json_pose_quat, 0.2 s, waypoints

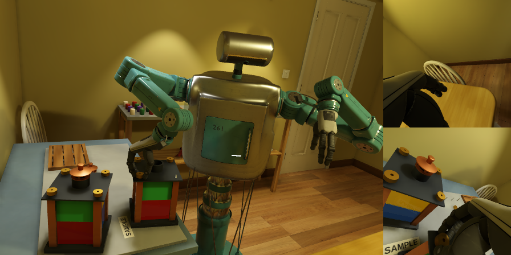R 496 -252 980, 0 0 -100, -28 -96 0, 18, tips 14 30 124, 24 62 125, 7 63 125. L 379 285 1100, 0 0 -100, -100 0 0, 96, tips 15 12 123, 21 -106 124, 4 -106 125. Base. Camera 1240 -11 1384, -95 -12 -29, -16 98 11
{"right": {"position": [0.496, -0.252, 0.980], "rotation": [0.000, 0.990, -0.140, -0.001], "gripper": 0.018, "thumb": [0.014, 0.030, 0.124], "index": [0.024, 0.062, 0.125], "middle": [0.007, 0.063, 0.125]}, "left": {"position": [0.379, 0.285, 1.100], "rotation": [0.001, 0.707, -0.707, 0.000], "gripper": 0.096, "thumb": [0.015, 0.012, 0.123], "index": [0.021, -0.106, 0.124], "middle": [0.004, -0.106, 0.125]}, "base": [0.000, 0.000, 0.000]}

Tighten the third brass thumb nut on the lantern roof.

{"right": {"position": [0.496, -0.253, 0.980], "rotation": [-0.002, 1.000, -0.025, 0.000], "gripper": 0.004, "thumb": [0.015, 0.031, 0.124], "index": [0.024, 0.061, 0.124]}}
